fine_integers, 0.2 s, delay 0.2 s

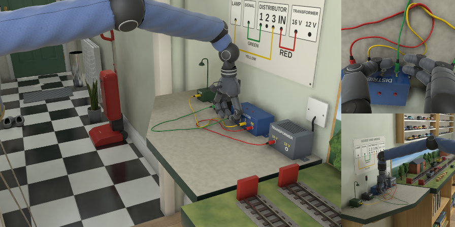R 1032 -26 28, 4 0 -100, -22 98 -1, 22, tips 0 -23 159, 15 22 160, -15 21 160. Base. Camera 561 -1211 577, 18 91 -38, 98 -21 -2
103230,-2632,2810,-3445,30868,-84,2225,0,-2312,15873,1517,2177,16014,-1517,2150,16025,0,0,0

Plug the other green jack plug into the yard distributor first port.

100227,-3468,6936,-3352,30119,139,4925,0,-3640,15924,1517,3450,16064,-1517,3568,16134,-1,-3,-4
